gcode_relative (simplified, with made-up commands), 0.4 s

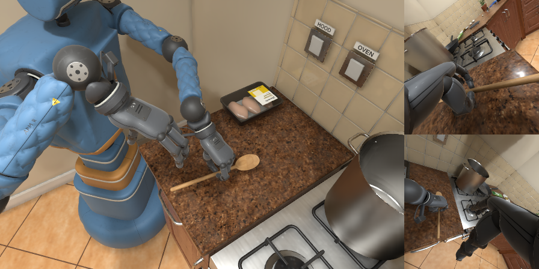R 468 -340 311, 0 0 -100, 100 0 0, 96, tips 17 -13 122, 29 106 123, 6 107 125, -18 107 121. L 591 -224 51, 9 -11 -99, -86 49 -13, 0, tips 16 -35 107, 25 -54 109, 6 -45 64, -13 -42 57. Camera 641 -665 774, -14 62 -77, 97 23 0

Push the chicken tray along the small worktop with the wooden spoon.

T2 G91 G1 X3.8 Y10.7 Z15.3 A1.1 B-0.2 C-0.5 S0.0
